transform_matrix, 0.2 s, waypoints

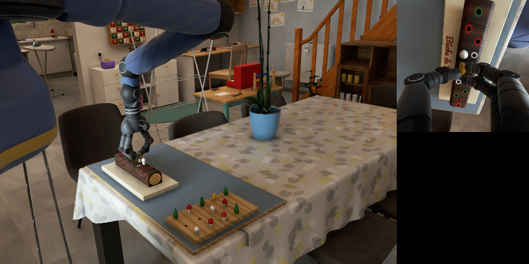R 717 -5 112, 1 0 -100, -92 39 -1, 3, tips 0 -15 158, 15 12 160, -15 8 159. Camera -398 -737 670, 87 36 -34, 37 -93 -4
matrix: -0.387 -0.922 0.009 0.717 -0.922 0.387 -0.002 -0.005 -0.002 -0.009 -1.000 0.112; gripper: 0.003; thumb: 0.000 -0.015 0.158; index: 0.015 0.012 0.160; middle: -0.015 0.008 0.159

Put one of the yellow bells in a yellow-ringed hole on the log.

matrix: -0.388 -0.922 0.010 0.718 -0.922 0.388 -0.002 -0.005 -0.002 -0.010 -1.000 0.107; gripper: 0.000; thumb: 0.000 -0.013 0.157; index: 0.015 0.009 0.159
